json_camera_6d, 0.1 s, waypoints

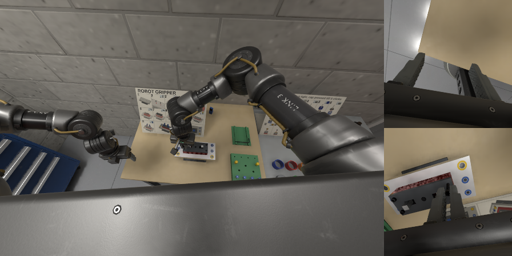R -43 98 695, 0 51 86, -99 -13 7, 8. L -334 157 654, 0 51 86, 100 -6 3, 76. Base. Camera 794, 0 -51 -86
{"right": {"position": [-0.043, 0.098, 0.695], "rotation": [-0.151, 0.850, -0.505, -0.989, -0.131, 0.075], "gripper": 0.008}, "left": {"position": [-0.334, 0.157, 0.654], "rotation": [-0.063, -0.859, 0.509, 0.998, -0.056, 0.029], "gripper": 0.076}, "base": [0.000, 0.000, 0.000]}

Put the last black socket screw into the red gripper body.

{"right": {"position": [-0.042, 0.106, 0.711], "rotation": [-0.151, 0.850, -0.505, -0.989, -0.131, 0.075], "gripper": 0.000}, "left": {"position": [-0.334, 0.157, 0.655], "rotation": [-0.063, -0.859, 0.509, 0.998, -0.056, 0.029], "gripper": 0.076}, "base": [-0.001, 0.000, 0.000]}
